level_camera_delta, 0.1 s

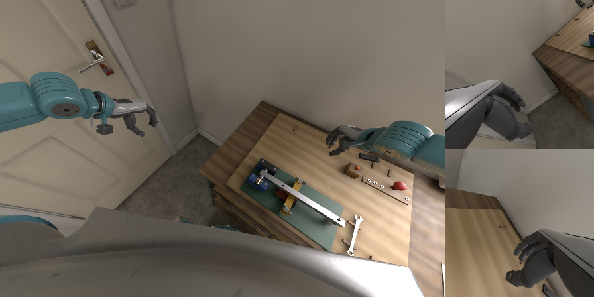R 408 466 301, -1 100 1, 24 0 97, 34, tips 16 22 125, 24 71 126, 6 71 126. L -257 388 329, 0 100 0, -49 0 -87, 33, tips 15 -23 124, 23 -70 126, 7 -71 126. Base. Camera 588, 0 84 53, 100 0 0

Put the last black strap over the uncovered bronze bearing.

R557501502500502499499t500500500i500499500m500499500 L500500500500500500499t500500500i500500500m500500500 B500500500
